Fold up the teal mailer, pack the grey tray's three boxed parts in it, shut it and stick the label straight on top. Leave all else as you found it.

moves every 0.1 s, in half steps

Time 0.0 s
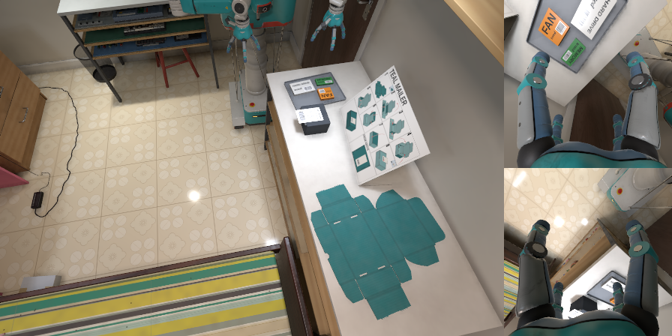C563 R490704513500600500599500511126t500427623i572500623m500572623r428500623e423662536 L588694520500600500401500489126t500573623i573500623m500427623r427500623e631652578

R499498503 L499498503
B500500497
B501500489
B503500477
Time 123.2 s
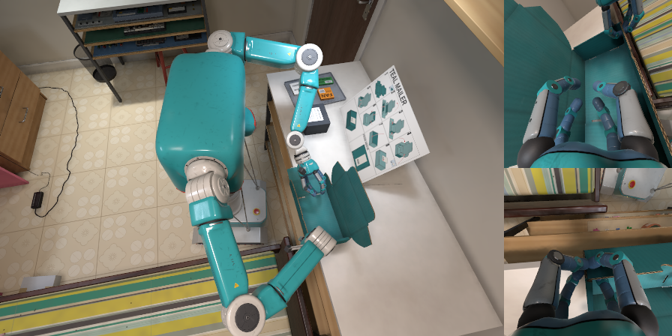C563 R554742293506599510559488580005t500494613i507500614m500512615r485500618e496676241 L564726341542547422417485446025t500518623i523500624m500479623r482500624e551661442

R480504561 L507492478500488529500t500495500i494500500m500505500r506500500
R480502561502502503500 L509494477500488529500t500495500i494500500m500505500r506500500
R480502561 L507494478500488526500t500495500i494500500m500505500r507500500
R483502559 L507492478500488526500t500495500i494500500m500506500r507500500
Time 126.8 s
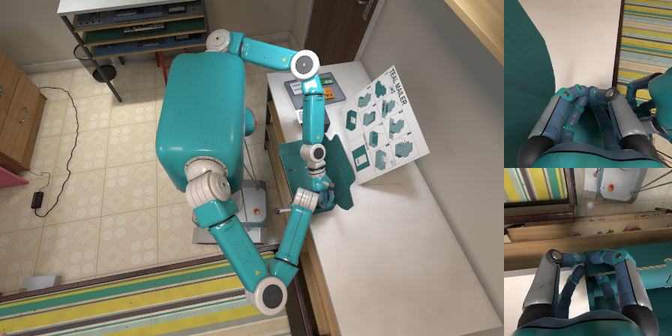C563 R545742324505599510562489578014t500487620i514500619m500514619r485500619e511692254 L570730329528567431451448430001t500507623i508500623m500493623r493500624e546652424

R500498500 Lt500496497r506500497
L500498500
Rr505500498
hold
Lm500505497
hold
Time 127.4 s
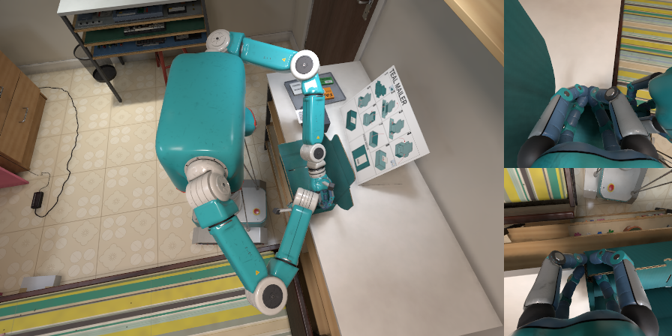C563 R546742324504599510562489578011t500489620i513500620m500514620r486500620e511692254 L570730328528567431451448430001t500507623i507500623m500493623r493500624e546652424

hold
Lr505500497
hold
R498498501 L498502501
R499496498 L498506501
L497508502
R499496498502498499500 L497510502t500496498
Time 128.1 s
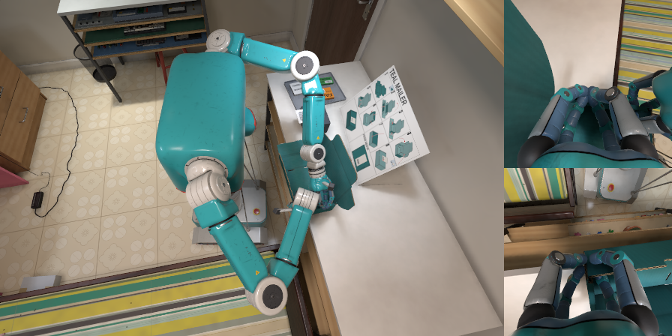C563 R546742323504599510562489578011t500489620i512500619m500514620r486500620e511692254 L570731329528567431451448430001t500507623i507500623m500493623r493500623e546653424

L496512501
R498498501500500500500 L496514501m500504498
L496514501501500502500r504500498
Li495500497
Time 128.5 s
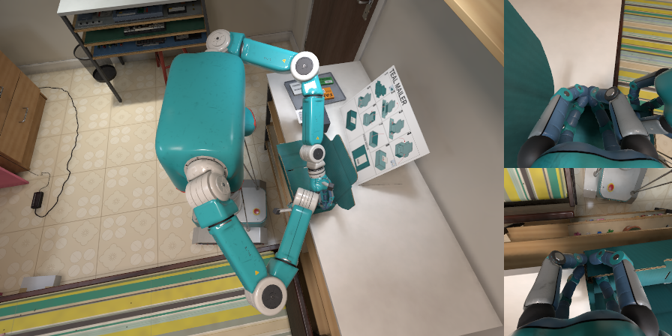C563 R546742323505599511561489578011t500489620i512500619m500514620r486500620e511692253 L570731329528566431451448430000t500507623i508500623m500494622r494500623e547654424

Lm500503498
Lr503500498
Lt500497497
hold
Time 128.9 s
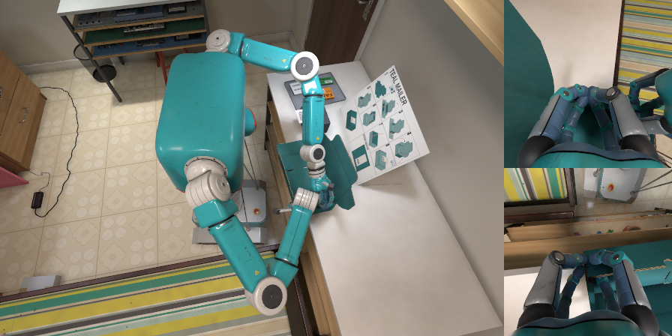C563 R546742324505599511561489578011t500489620i512500619m500514620r486500620e511692253 L570731329528566431451447430000t500508622i508500623m500494622r494500622e547654424

Lt500497498i496500498m500502499
Lr502500499
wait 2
Ri499500499 Lm500501499
hold
Lr501500499
hold
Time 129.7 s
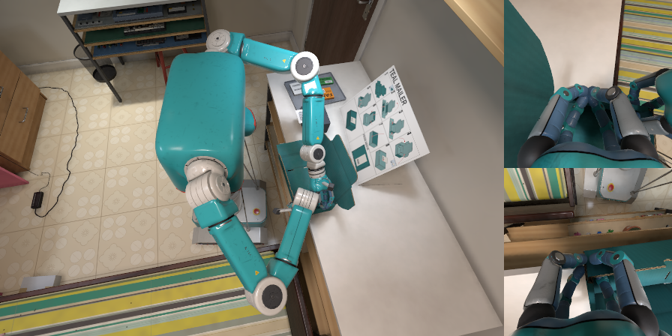C563 R546742324505599511561489578011t500489620i512500619m500514620r486500620e511692253 L570731329528566431451447430001t500508622i508500623m500494621r494500622e547654424

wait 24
Lr502500499
hold
hold
hold
hold
hold
hold
hold
hold
hold
hold
hold
hold
hold
hold
hold
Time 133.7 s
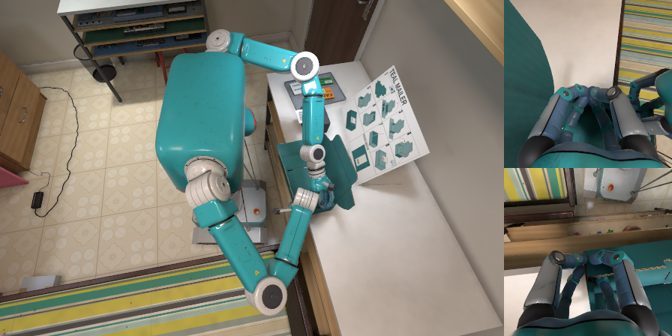C563 R546742324505599511561489578011t500489620i512500619m500514620r486500620e511692253 L570731329528566431451447430001t500508622i508500622m500494621r494500622e547654424

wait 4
Li497500497
Li497500498
hold
L496516501
L496518501
L496522501i496500498
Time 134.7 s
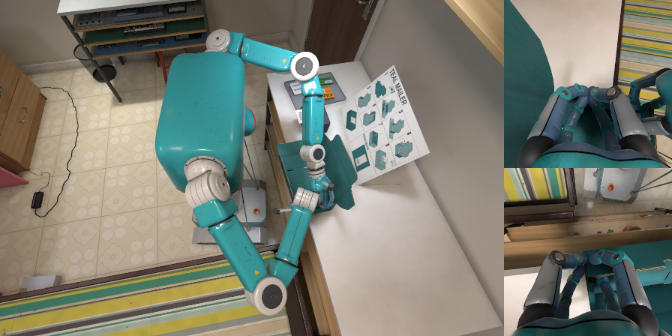C563 R546742324505599511561489578011t500489620i512500619m500514620r486500620e511692253 L570732329528566430451447430000t500508622i508500623m500494621r494500621e547655424

L496524501
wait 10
Lr502500499
hold
hold
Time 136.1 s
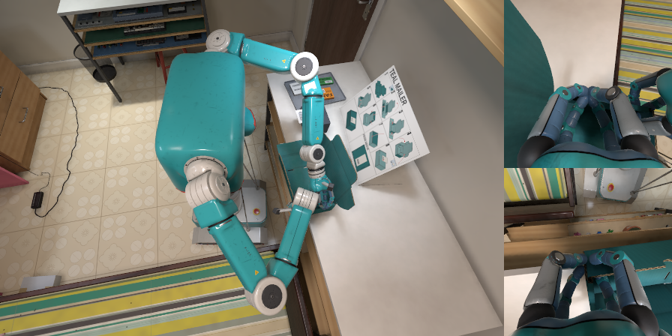C563 R546742324505599511561489578011t500489620i512500619m500514620r486500620e511692253 L570732329528566430451447430000t500508622i508500622m500494620r494500621e547655424

Lr502500500
hold
hold
hold
hold
hold
Lr502500499
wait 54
Li495500498
hold
hold
hold
Li496500498
hold
hold
hold
hold
hold
hold
hold
hold
hold
hold
hold
hold
hold
hold
hold
hold
hold
hold
hold
Rm500497498r504500498
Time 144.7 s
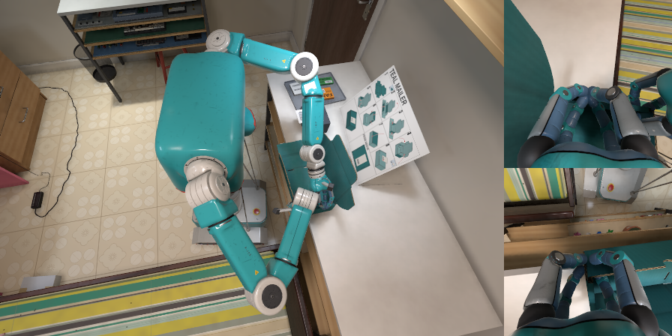C563 R546742324505599511561489578011t500489620i512500619m500514620r486500620e511692253 L570732329528566430451447430000t500508622i508500623m500494620r494500621e547655424

Rt500494501i505500501m500502500r499500500
Rt500486503i513500503m500511502r490500502
Rt500483503i516500504m500514503r486500503
Ri513500503m500513503r487500503
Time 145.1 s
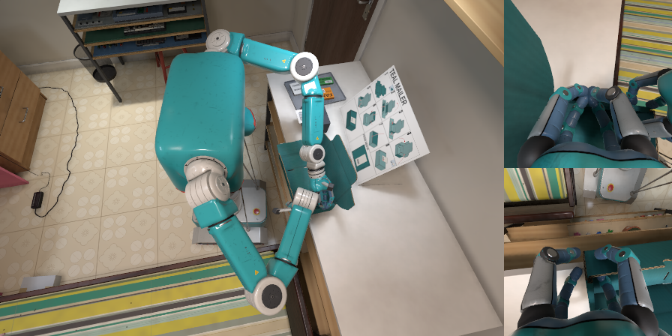C563 R545742324505599511561489578036t500474623i524500622m500524622r476500622e511692253 L570732329528566430451447430000t500508622i508500623m500494620r494500621e547655424

hold
Rm500503500r497500500
Rm500501500r499500500
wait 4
R501494497
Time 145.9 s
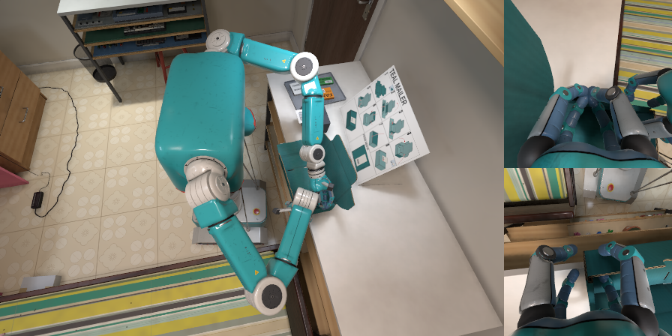C563 R545742324505599511561489578045t500471623i529500623m500529623r471500623e511692253 L570732329528566430451447430000t500508622i508500623m500494620r494500621e547655424

R501480497501498497500
R501466497501496494500
R501458494502494492500
R504456488502492492500
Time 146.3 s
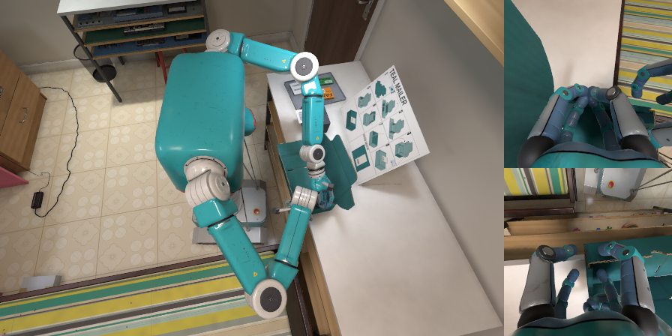C563 R546734323509599512558485580045t500471623i529500623m500529623r471500623e511688252 L570732329528566430451447430000t500508622i508500623m500494620r494500621e547655424

R507466478502492492500
R510482475
R506504484502498499500
R504520495
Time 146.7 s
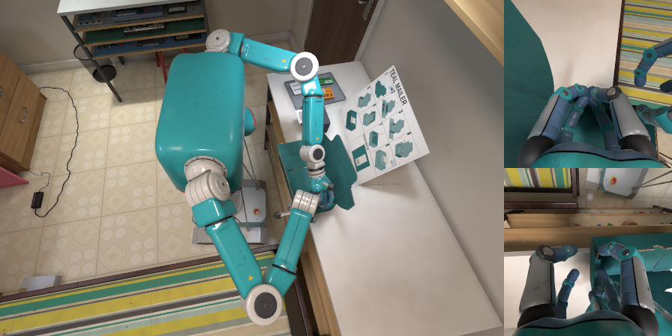C563 R547732319512598513555483582045t500471623i529500623m500529623r471500623e508684248 L570732329528566430451447430000t500508622i508500623m500494620r494500621e547655424

R502526499
R500522500
R498520497 Lr503500500
hold
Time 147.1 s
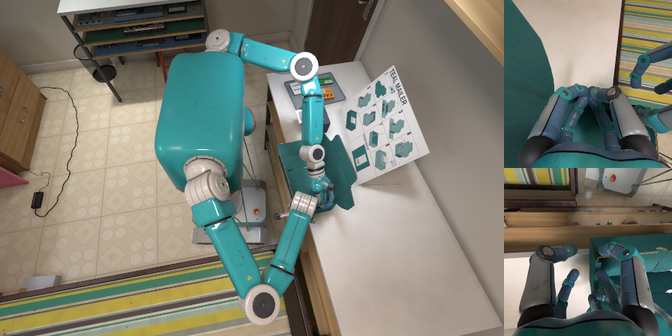C563 R547734320513598515554481582044t500471623i529500623m500528621r471500623e506685248 L570732329528566430451447430000t500508622i508500623m500494620r494500621e547655424

Rm500502503
hold
Rm500502504
hold
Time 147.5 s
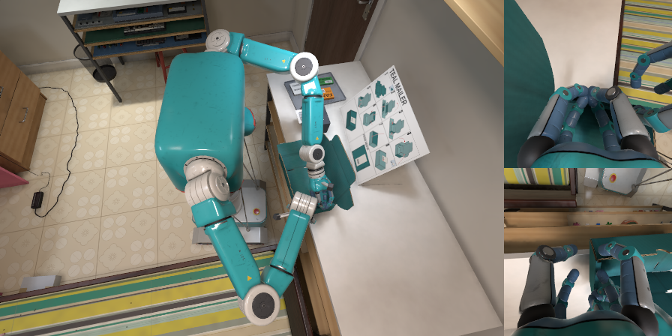C563 R547734320513598515554480582044t500471623i529500623m500528621r471500623e506685248 L570732329528566430451447430001t500508622i508500623m500494620r495500621e547655424

R499514496m500502504 Lr502500499
R499516496 L497522499
R499520496m500503504 L497524499
R499522496
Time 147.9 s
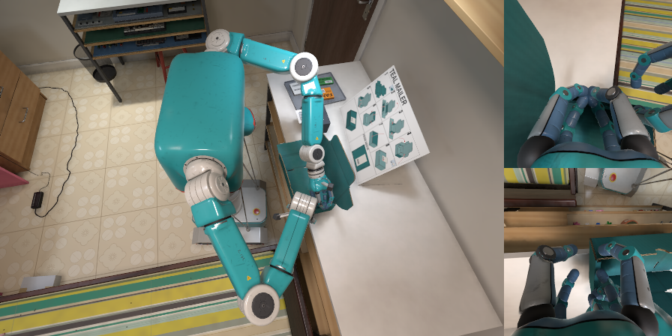C563 R547734320514598515554480582044t500471623i529500623m500528622r471500623e506685248 L570732329528566430451447430001t500508622i508500623m500494620r495500621e547655424

Rm500504504
R499518496
R499504496 L497518499
R498488494m500505504 L497514499
R498470494m500505503 L497508499
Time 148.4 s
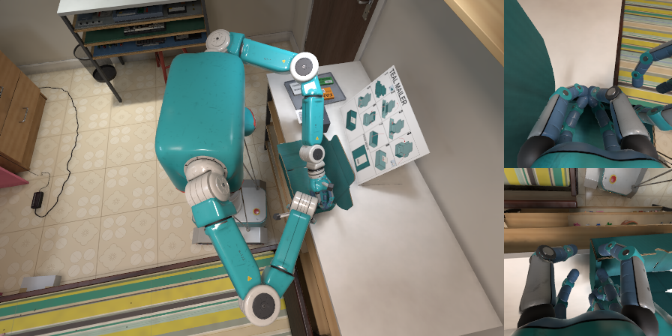C563 R547733319512598514555481582046t500471623i529500623m500530625r471500623e506684248 L570732329528566431451447430001t500508622i508500623m500494620r495500621e547655424

R498458497m500501500 L497506502
R497472499m500498498 L497504502
R499490498m500497497 Lm500501500
Lt500502500i499500501m500494502r497500502
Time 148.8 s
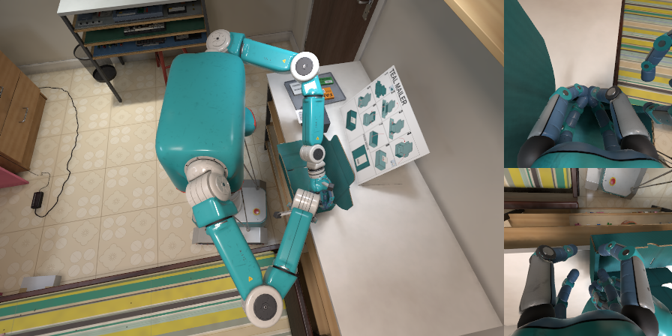C563 R547728318511598513555483582045t500471623i529500623m500529624r471500623e508681247 L570732329528567431452447430001t500508622i508500623m500493621r494500622e547654424

hold
Lt500502500
Lt500502500i497500499m500494502
R498496501
R496494501
R496496501 Lt500496496i488500492m500501497r505500494
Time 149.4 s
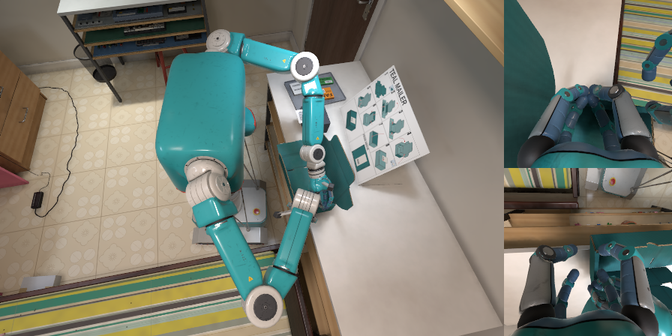C563 R546727319511598513555483582045t500471623i529500623m500529623r471500623e508681247 L570732329528567431452447430006t500512623i507500624m500492620r494500622e547654424

Lt500483487i473500476m500517484r521500480
Lt500475477i464500459m500527469r531500463
R498498501 Lt500480483i469500467m500524476r527500471
Lt500487490i476500478m500518485r520500482
